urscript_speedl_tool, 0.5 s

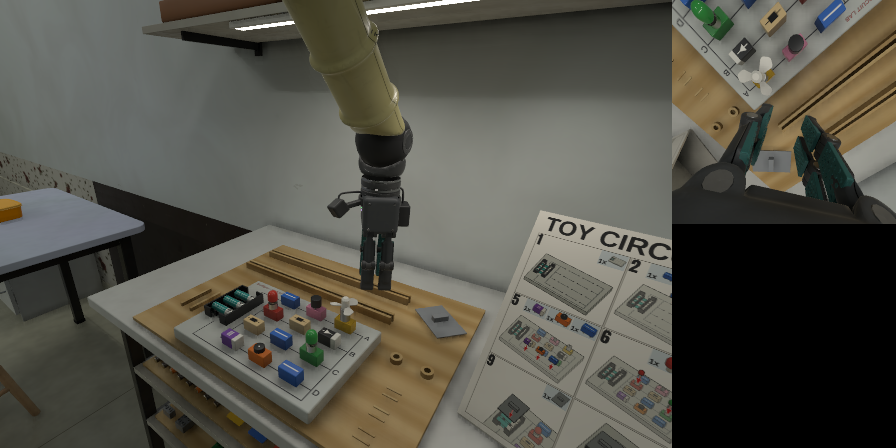R 72 297 548, -1 100 -1, 3 1 100, 40. Camera 1213, 0 35 94, 100 -1 0

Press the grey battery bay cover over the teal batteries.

speedl(in_tool([-0.210, 0.013, 0.074, 0.00, -0.01, -0.45]), a=5)
rq_move(164)
